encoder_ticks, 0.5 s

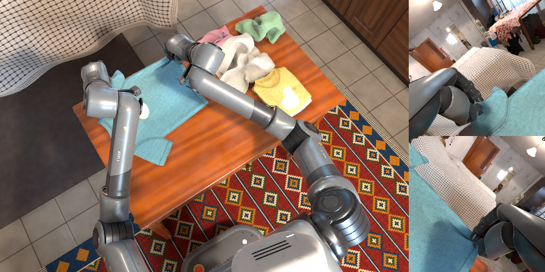R joints 44 31 -27 89 24 -65 29, 741 -148 906, 27 4 -96, 95 18 27, 0, tips 16 50 119, 24 55 124, 6 56 124, -13 52 121. L joints 50 15 -22 88 10 -79 31, 730 83 970, 27 -3 -96, -96 9 -27, 0, tips 17 -44 122, 24 -57 125, 6 -55 124, -13 -51 121. Torso joints 542. Base. Camera 143 74 1834, 32 -17 -93, -50 -87 -1
2546,2396,1736,3065,2327,1307,2374,0,16,50,119,24,55,124,6,56,124,-13,52,121,2620,2224,1797,3049,2166,1146,2403,0,17,-44,122,24,-57,125,6,-55,124,-13,-51,121,542,0,0,2048

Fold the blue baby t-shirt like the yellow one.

2581,2396,1751,3074,2324,1298,2378,0,20,69,109,23,39,116,6,48,120,-13,52,121,2652,2232,1813,3070,2156,1124,2407,0,21,-70,108,22,-37,116,6,-48,120,-13,-51,121,542,0,0,2048
